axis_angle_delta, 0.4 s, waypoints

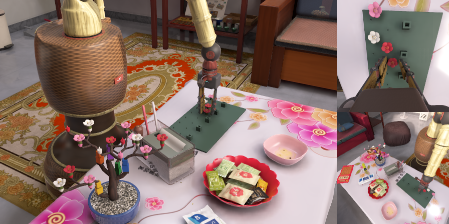R 547 184 37, -1 0 -100, 100 1 -1, 39. Base. Camera 1082 -1112 855, -42 75 -51, 87 49 -1

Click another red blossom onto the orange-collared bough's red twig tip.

position: 0.0 0.0 0.0; gripper: 2.4
base: 0.0 0.0 0.0
